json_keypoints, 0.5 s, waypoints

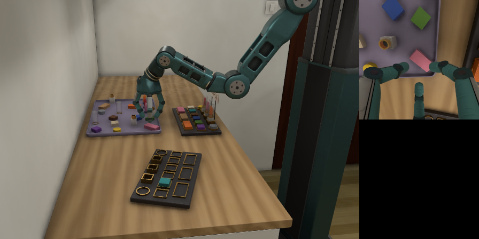R 517 -223 63, 0 0 -100, -70 71 0, 44, tips 0 -30 152, 26 15 153, -26 15 153. Base. Camera 851 878 510, -36 -86 -37, -93 38 2
{"arm": {"points": [516.7, -223.4, 182.5, 539.5, -245.6, 62.5, 494.7, -200.1, 62.6], "thumb": [0.0, -30.2, 152.4], "index": [26.3, 15.2, 152.6], "middle": [-26.2, 15.1, 152.6]}, "base": [0.0, 0.0, 0.000]}

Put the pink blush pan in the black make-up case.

{"arm": {"points": [514.6, -236.4, 172.2, 536.6, -259.6, 52.1, 492.9, -212.8, 52.2], "thumb": [0.0, -29.7, 152.3], "index": [26.0, 15.3, 152.6], "middle": [-26.1, 14.8, 152.6]}}
